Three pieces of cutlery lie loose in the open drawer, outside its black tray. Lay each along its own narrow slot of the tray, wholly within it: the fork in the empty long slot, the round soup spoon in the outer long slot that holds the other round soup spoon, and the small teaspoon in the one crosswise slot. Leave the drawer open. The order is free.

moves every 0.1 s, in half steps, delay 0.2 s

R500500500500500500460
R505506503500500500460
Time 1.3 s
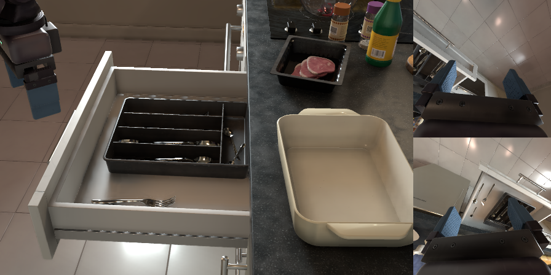C537 R437596404500600500445500583094e388565334 L393605513500600500444500583094e356572590

R510516508500502500460
R521536520500508500500
R533558529500516502500
R546576539498524502460
R551586544498528502468
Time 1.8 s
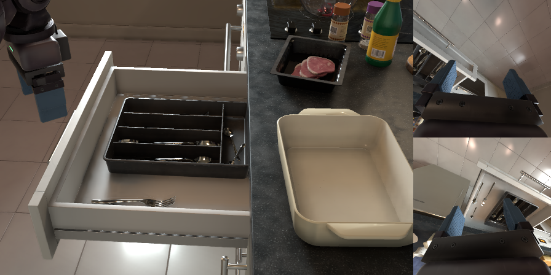C537 R440602407500600500448500586071e391564335 L393605513500600500444500583094e356572590

R551590544500530502500
R548592543500530500500
R546596541500530500500
R544598539498530502500
R538602534498532502500
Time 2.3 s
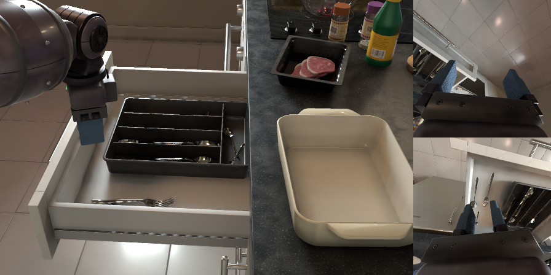C537 R453625418497600500472500596032e409561344 L393605513500600500444500583094e356572590

R531606530500532502500
R521604522500528500500
R511598512500526500500
R503578505500518500500
R500552502500510500500
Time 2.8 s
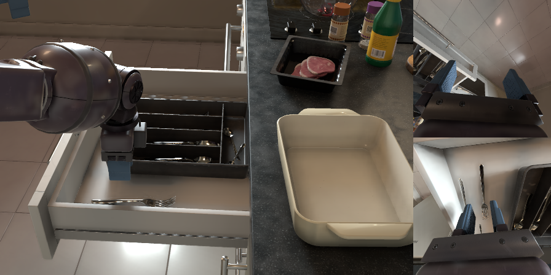C537 R461652426495600500499500600032e426565357 L393605513500600500444500583094e356572590

R500526502
R500510500
hold
hold
R504504499500500500489
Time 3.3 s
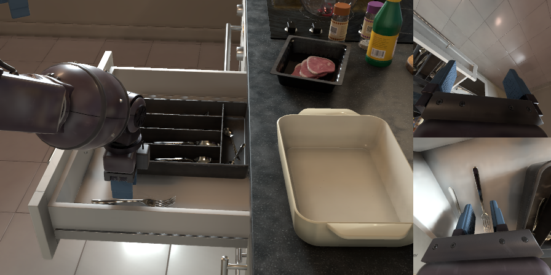C537 R462662426495600500506500600032e431569361 L393605513500600500444500583094e356572590

R510510498500502500500
R516522498
R520530498500504500500
R514526499
R506518499
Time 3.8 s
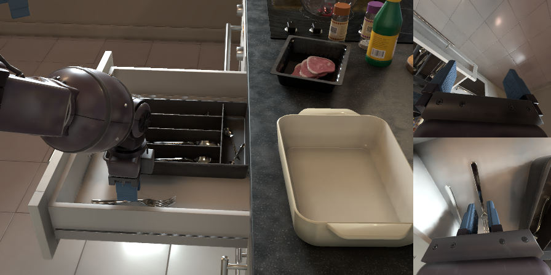C537 R464665426495600500507500600021e433570362 L393605513500600500444500583094e356572590

R500510500
hold
hold
hold
hold
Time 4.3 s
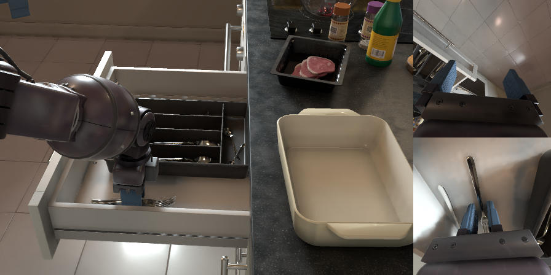C537 R465669426495600500508500600021e434572364 L393605513500600500444500583094e356572590

R500504500
R498508500
R498510500
R500510500
R500510500
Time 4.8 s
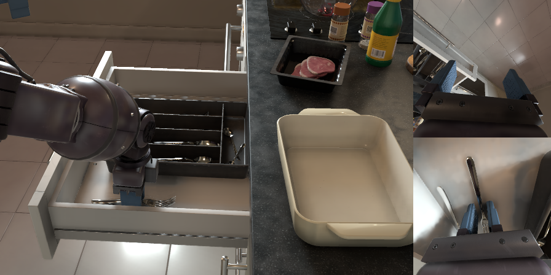C537 R465669426495600500508500600021e435572364 L393605513500600500444500583094e356572590

R500510500
R500500500
hold
hold
hold
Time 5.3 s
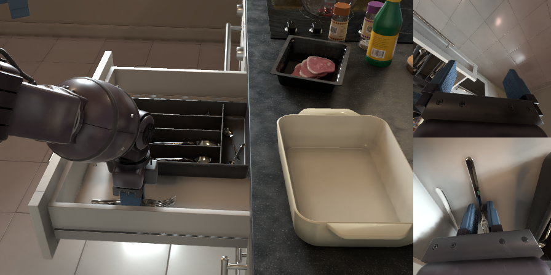C537 R465670426495600500508500600021e435572365 L393606513500600500444500583094e356572590

hold
hold
hold
R500500500500500500479
hold
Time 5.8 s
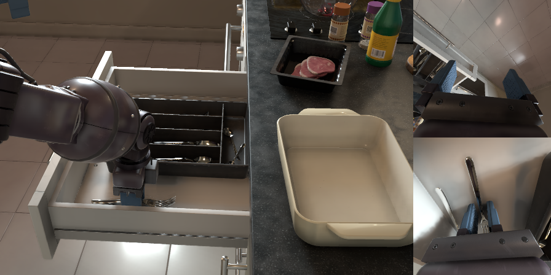C537 R465670426495600500508500600021e435572365 L393605513500600500444500583094e356572590

hold
hold
hold
hold
hold
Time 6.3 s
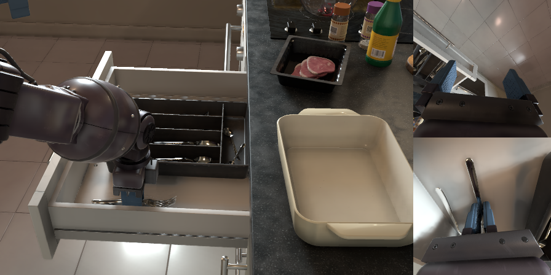C537 R465670426495600500508500600007e435572365 L393605513500600500444500583094e356572590

hold
R502486500
R502470500
R503444505
R508428519500498502500
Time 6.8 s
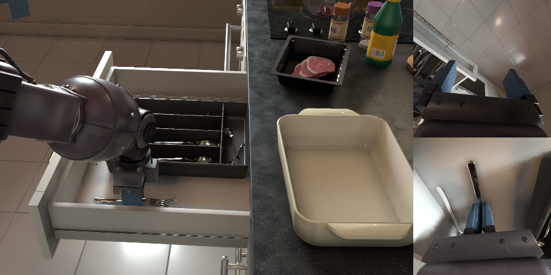C537 R466669426495600500508500600006e435572364 L393605513500600500444500583094e356572590

R518438551
R527460584
R529484604
R530494608500498498500e555524582
R528498608e550518585
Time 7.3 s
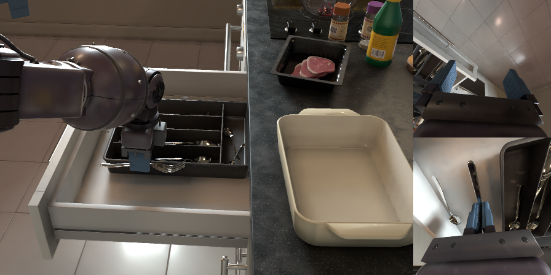C537 R470655439494600500507500600006e436570367 L393605513500600500444500583094e356572590

R530498608
R530502608500498500500
R530510606
R526526601
R524542589
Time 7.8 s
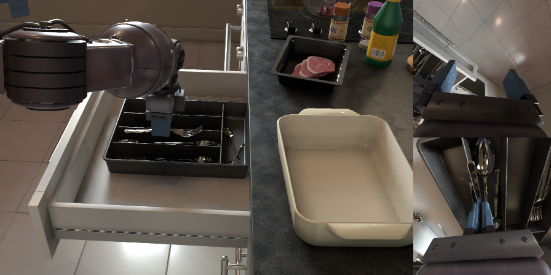C537 R478655467494600500506500600006e449577390 L393605513500600500444500583094e356572590

R515556560
R508560529e507530541
R504548507
R500528502
R500514498
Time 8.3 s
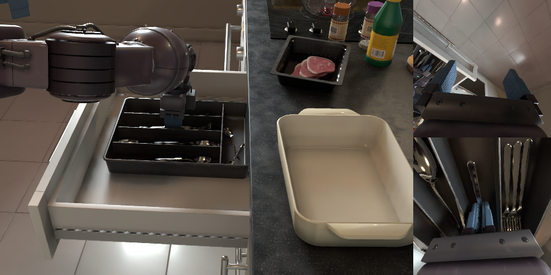C537 R482666484494600500506501600006e454586409 L393605513500600500444500583094e356572590

hold
hold
R500502500
R500502500500500500510
R500502500500498500508
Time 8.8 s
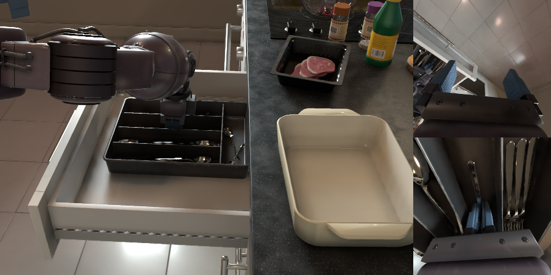C537 R482669484495600500506500600006e454588411 L393605513500600500444500583094e356572590

hold
hold
hold
hold
R500500500
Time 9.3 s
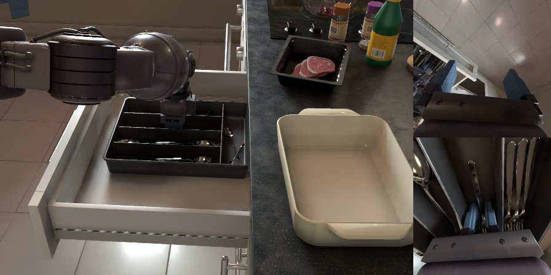C537 R482669484495600500505500600014e454588411 L393605513500600500444500583094e356572590

R500490500
R500476498
R499450496
R497434488500502500540
R490442457498502500540
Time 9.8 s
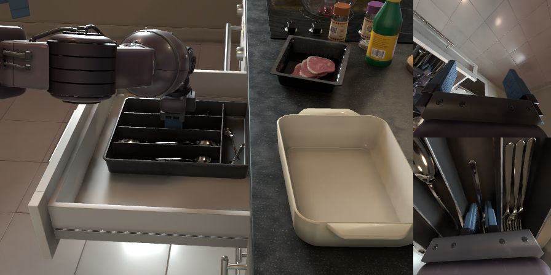C537 R482666483495600500505500600014e454587410 L393605513500600500444500583094e356572590

R483460424498500500540
R477478405496500499540
R476490401496500499540e473468416
R475498399496500499527
R477500397496502499500
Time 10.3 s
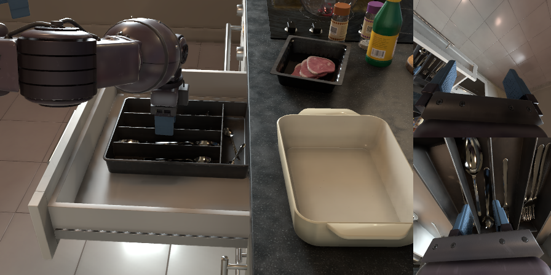C537 R478654467496600498505502600048e451579395 L393605513500600500444500583094e356572590

R475500397495502497500
R475500399495500497500
R476504401496500499500
R478512402494502499500
R479522415
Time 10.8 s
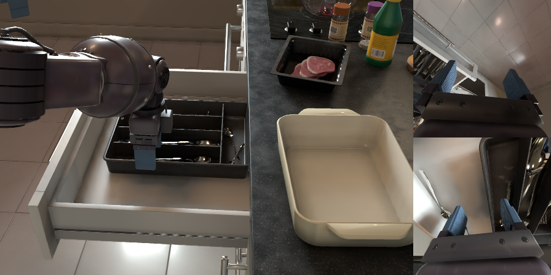C537 R472654440498600495506505600068e441572373 L393605513500600500444500583094e357572590

R483532432496500499500
R491534459
R498528480
R499516494
hold
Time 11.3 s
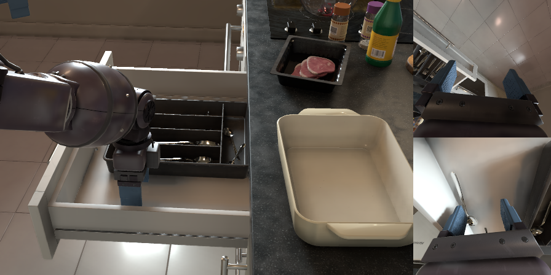C537 R467661423499600491507509599068e432569362 L393605513500600500444500583094e357572590

hold
hold
hold
hold
R506506501
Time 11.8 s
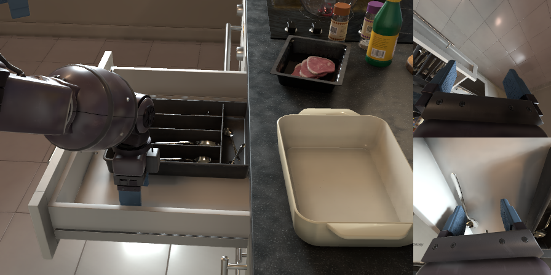C537 R467663422499600491507509599068e433570362 L393605513500600500444500583094e357572590

R510516498
R512524489
R511524483498500500500
R506514482
R501506485
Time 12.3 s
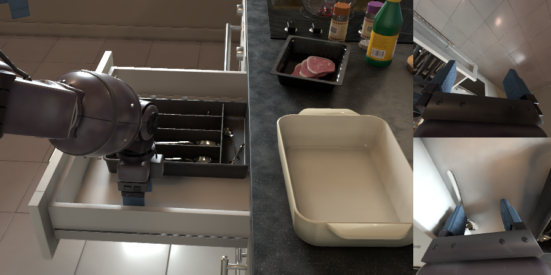C537 R469666421499600491507509599068e434571363 L393605513500600500444500583094e357572590

hold
R500502498
R500502500
hold
hold
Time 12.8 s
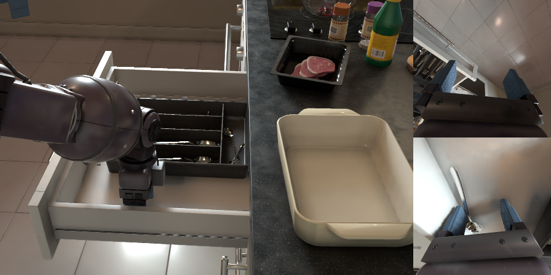C537 R470668419499600491507510599068e433571363 L393605513500600500444500583094e357572590

R500502498
R500508498
R500510498
R500510500
R500510500
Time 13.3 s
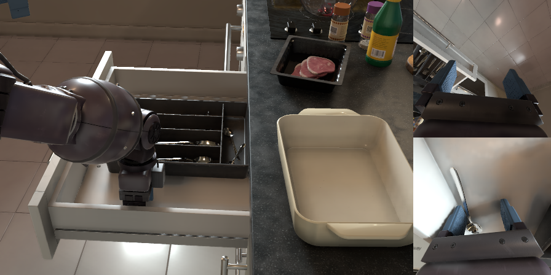C537 R470668418499600491507510599068e433572363 L393605513500600500444500583094e357572590

R500510500
R500500500
hold
hold
hold
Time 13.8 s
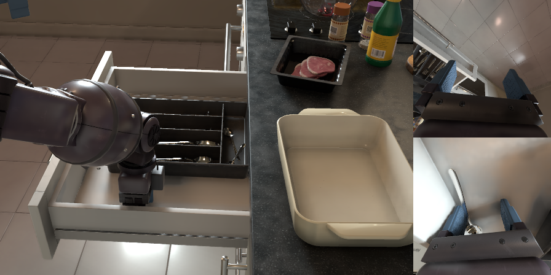C537 R470670418499600491507509599068e434572363 L393605513500600500444500583094e357572590

hold
hold
R502500500500500500460
R502500500500500500460
R500500500500500500460
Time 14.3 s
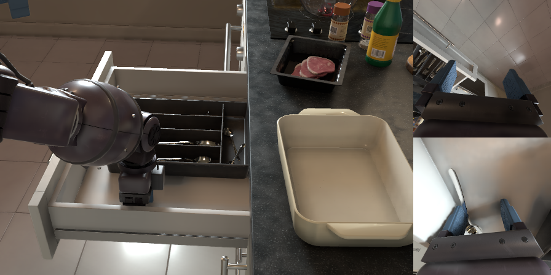C537 R470670418499600491507510599068e434572363 L393605513500600500444500583094e357572590

R500500500500500500461
hold
hold
hold
hold
